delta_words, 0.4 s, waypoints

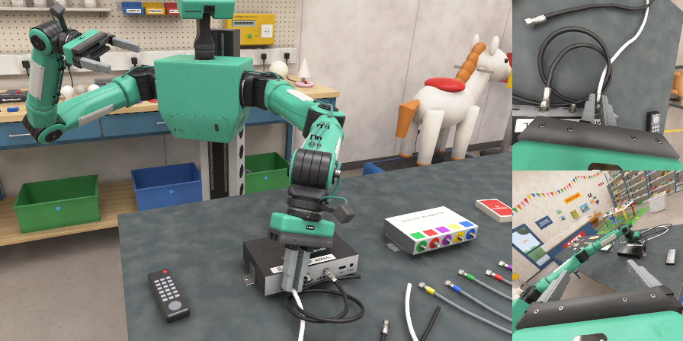R -330 114 955, 94 19 -29, -34 31 -89, 110. L 71 453 538, -16 89 -42, -89 -32 -34, 11. Camera 492, 1 40 92, 100 -1 0

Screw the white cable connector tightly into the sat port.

R left 1 tipaway 0 L right 3 down 2 away 2 tipnear 4 cw 2 tipleft 21 open 15
